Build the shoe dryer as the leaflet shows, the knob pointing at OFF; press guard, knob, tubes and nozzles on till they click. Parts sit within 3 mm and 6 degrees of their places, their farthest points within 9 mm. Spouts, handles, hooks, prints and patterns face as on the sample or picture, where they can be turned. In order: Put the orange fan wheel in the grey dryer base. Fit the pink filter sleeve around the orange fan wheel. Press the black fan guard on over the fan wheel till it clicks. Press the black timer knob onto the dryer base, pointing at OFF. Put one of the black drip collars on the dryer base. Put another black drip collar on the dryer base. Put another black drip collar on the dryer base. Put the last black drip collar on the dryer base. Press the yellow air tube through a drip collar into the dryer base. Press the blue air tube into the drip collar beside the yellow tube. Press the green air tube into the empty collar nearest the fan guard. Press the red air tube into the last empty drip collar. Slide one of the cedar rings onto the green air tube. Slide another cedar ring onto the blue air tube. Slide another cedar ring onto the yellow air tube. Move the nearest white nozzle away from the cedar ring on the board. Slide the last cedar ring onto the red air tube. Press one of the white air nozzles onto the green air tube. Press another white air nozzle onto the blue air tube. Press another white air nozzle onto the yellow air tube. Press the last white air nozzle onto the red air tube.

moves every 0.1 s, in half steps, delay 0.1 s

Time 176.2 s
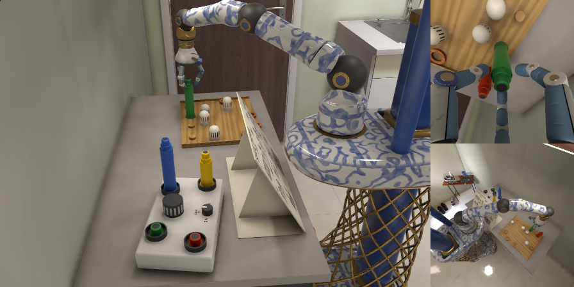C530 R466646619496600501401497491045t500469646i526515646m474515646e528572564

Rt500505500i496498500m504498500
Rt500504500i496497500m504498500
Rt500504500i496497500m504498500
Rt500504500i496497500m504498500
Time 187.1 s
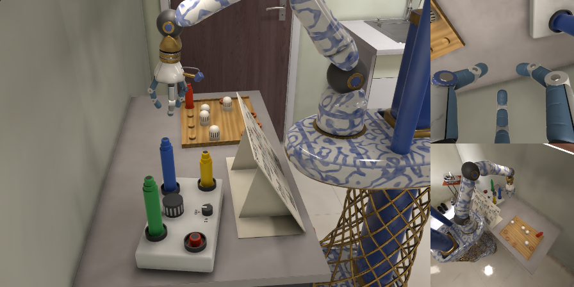C530 R461625521489599505428495431050t500467647i528516646m472516646e544533512

R503514609505500502500
R505514608505500502500
R505514608506500504500
R505516608506500504500e488510533
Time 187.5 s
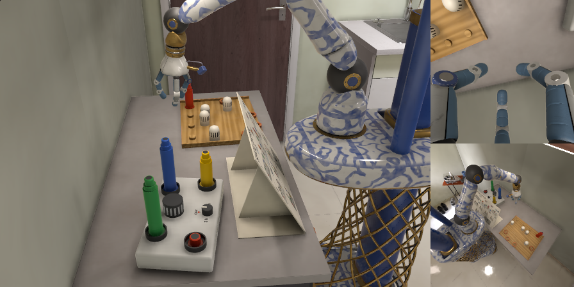C530 R461628544487599508428496430050t500467647i528516646m472516646e542534521

R505516608506500504500e486514534
R503514609505500502500
R504514611505498502500
R505516608506500504500
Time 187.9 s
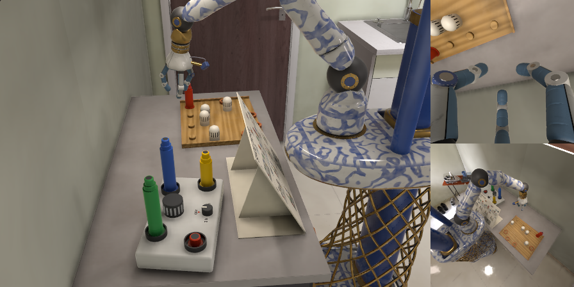C530 R462631568485598511429497430050t500467647i528516646m472516646e539537529

R505516608506500504500
R506516610506500504500
R504518611
R503518609505500502500
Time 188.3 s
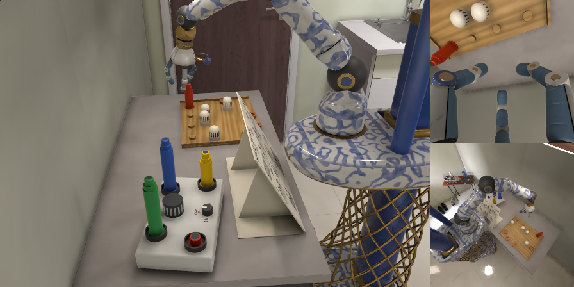C530 R463634591483597514429498429050t500467647i528516646m472516646e536542540

R503520609506498504500
R504520606
R505520608503500503500
R505522608
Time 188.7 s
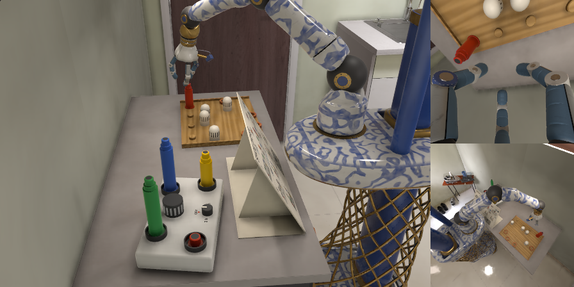C530 R463639614481597517430498429050t500467647i528516646m472516646e534552554

R503524602
R503524592503500501500
R503524572
R501524545
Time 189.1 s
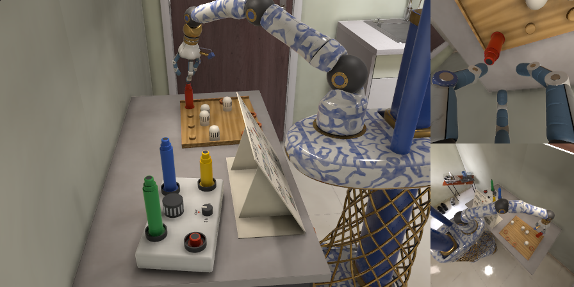C530 R464644636480597517430499429050t500467647i528516646m472516646e533568568

R500516522
R499506507
hold
hold
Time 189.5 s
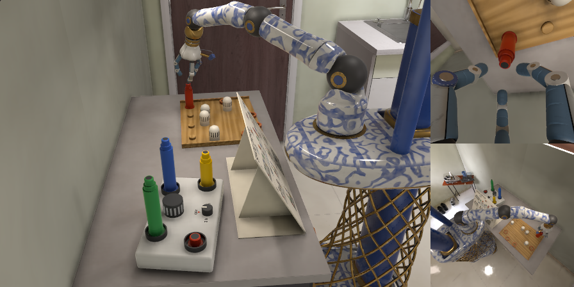C530 R464647642480596518430499429050t500467647i528516646m472516646e533576573

R500500500
R500508500
R500520500501500502500
R499540498
R499558498
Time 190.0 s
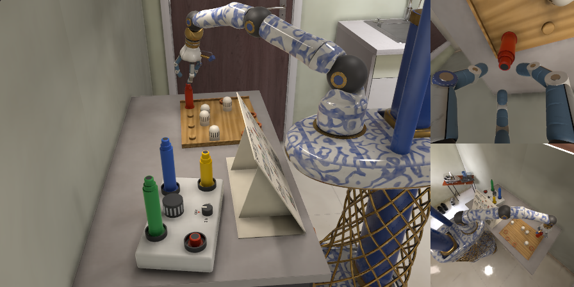C530 R464649642480596518430499429050t500467647i528516646m472516646e533576573

R500568500
R500562500
R502548499
R502534499
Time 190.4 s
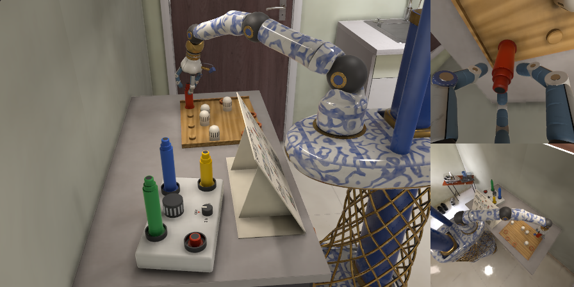C530 R464662642479596518430498429050t500467647i528516646m472516646e531581574

R500518500
hold
hold
hold
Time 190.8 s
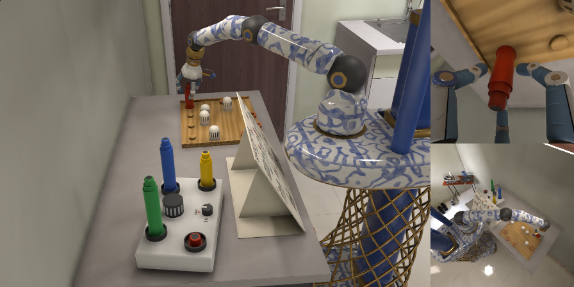C530 R464667642479596518430498429050t500467647i528516646m472516646e531584574

Rt500506500i496498500m504498500
hold
Rt500506500i496498500m504498500
Rt500506500i496498500m504497500
Rt500505500i496498500m504497500
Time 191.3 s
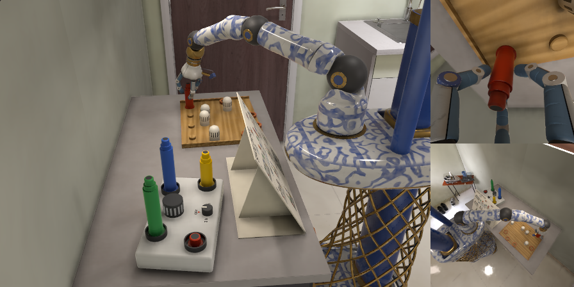C530 R464667642479596518430498429041t500472647i525514646m475515646e531584574

Rt500506500i496498500m504498500
Rt500503500i496498500m504498500
Rt500506498i494496498m507496498
Rt500517491i479488488m521487488
